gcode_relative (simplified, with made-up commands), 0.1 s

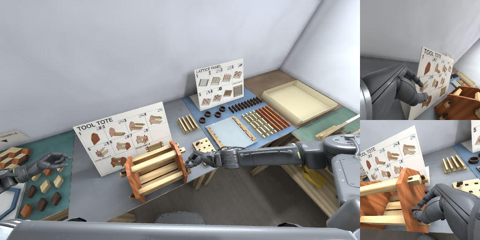R 344 -24 148, -42 74 -53, 90 24 -37, 0, tips 13 30 104, 14 44 106, 5 37 54, -9 34 49, -17 32 45. L 331 484 200, 7 -94 -32, -99 -11 9, 8, tips 12 -25 105, 13 -53 105, 5 -36 62, -8 -33 56, -18 -33 50. Base. Camera 129 3 738, 63 1 -78, 2 -100 0

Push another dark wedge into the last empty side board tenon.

T1 G91 G1 X-3.0 Y-0.5 Z-0.3 A1.2 B-2.9 C0.0 S0.0
T2 G91 G1 X0.0 Y0.0 Z0.0 A0.0 B0.0 C0.0 S7.4
